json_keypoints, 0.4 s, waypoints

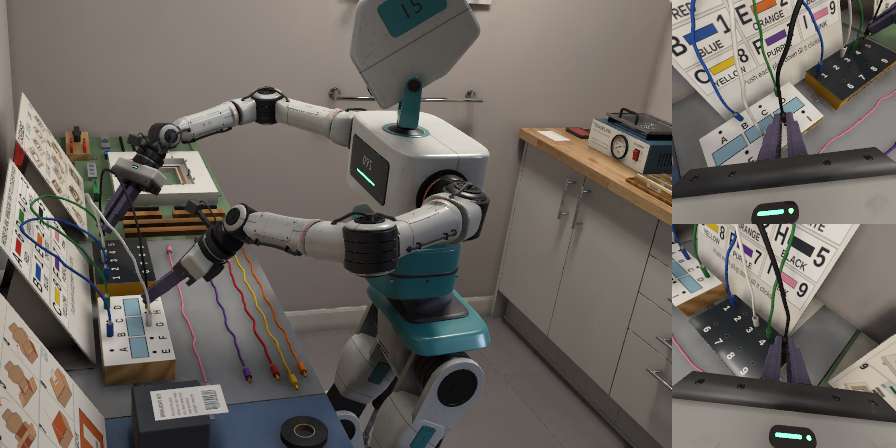R 665 -275 90, 57 42 -71, 59 -81 0, 10. L 602 63 90, 61 -36 -71, -51 -86 0, 10. Base. Camera 768 1420 840, -34 -86 -39, -94 33 10
{"right": {"points": [596.9, -325.6, 175.1, 656.4, -263.2, 90.3, 673.9, -286.9, 90.2]}, "left": {"points": [528.5, 105.6, 174.7, 594.1, 50.0, 89.7, 609.1, 75.5, 89.7]}, "base": [0.0, 0.0, 0.000]}

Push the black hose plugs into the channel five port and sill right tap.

{"right": {"points": [597.0, -325.5, 175.2, 659.1, -266.8, 90.4, 671.2, -283.2, 90.3]}, "left": {"points": [528.5, 105.7, 174.8, 596.5, 54.2, 89.8, 606.8, 71.7, 89.8]}, "base": [-0.1, 0.0, 0.000]}
